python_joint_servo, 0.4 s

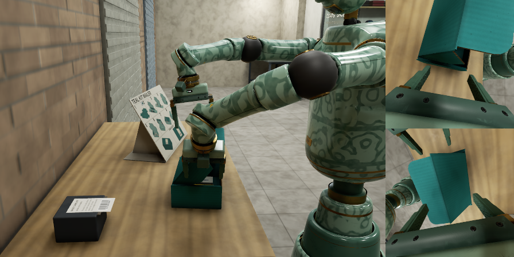R joints 102 -15 -106 35 149 -109 -7, 540 58 245, -14 1 -99, 99 0 -14, 108. L joints 99 47 -120 90 135 -54 -51, 505 210 130, 1 -46 -89, -100 0 -1, 90. Torso joints 350. Base. Camera 480 1111 525, 6 -96 -27, -100 -6 0
right.servo_j([1.777, -0.253, -1.855, 0.605, 2.599, -1.904, -0.131])
right.gripper.move(0.108)
left.servo_j([1.734, 0.823, -2.091, 1.562, 2.358, -0.950, -0.890])
left.gripper.move(0.090)
torso.move(0.350)
base.move(0.000, 0.000, 0.000)

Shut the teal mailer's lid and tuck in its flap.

right.servo_j([1.777, -0.252, -1.857, 0.608, 2.593, -1.898, -0.130])
left.servo_j([1.690, 0.779, -2.080, 1.509, 2.357, -0.939, -0.901])
